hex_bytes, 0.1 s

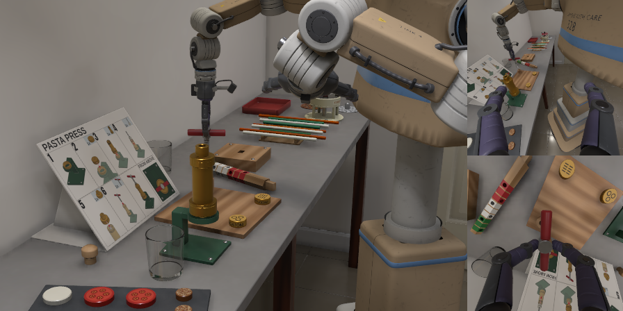R -79 478 1687, 0 100 0, -2 0 -100, 17, tips 0 -17 145, 0 17 146. L 130 224 1030, 14 38 91, 98 6 -18, 126, tips 0 75 146, 0 -74 147. Base. Camera 1583, 0 31 95, 100 0 0

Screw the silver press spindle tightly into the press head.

7F990F74B7FF7FB717FB6800800800800800800800800800800800800000800800800800800800800800800
